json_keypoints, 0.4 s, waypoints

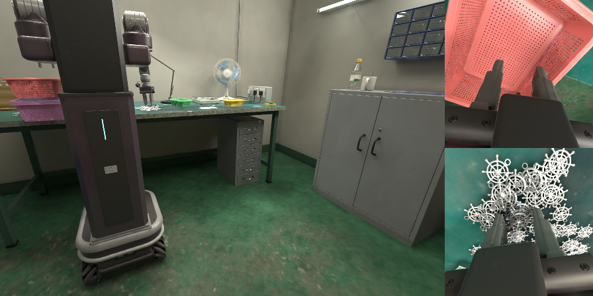R 525 -270 778, -9 -3 -100, -58 -81 8, 38. L 326 244 1014, -1 0 -100, 20 -98 0, 42. Base. Camera -1108 -65 963, 84 -43 -32, -45 -89 2
{"right": {"points": [535.4, -266.3, 897.8, 541.7, -246.6, 776.1, 507.8, -293.4, 780.6]}, "left": {"points": [327.5, 244.4, 1133.7, 332.2, 213.8, 1013.7, 320.1, 274.6, 1013.8]}, "base": [0.0, 0.0, 0.000]}

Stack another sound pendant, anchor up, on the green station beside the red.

{"right": {"points": [534.5, -266.8, 897.8, 538.8, -250.6, 776.5, 510.1, -290.1, 780.1]}, "base": [-0.1, -0.2, 0.000]}
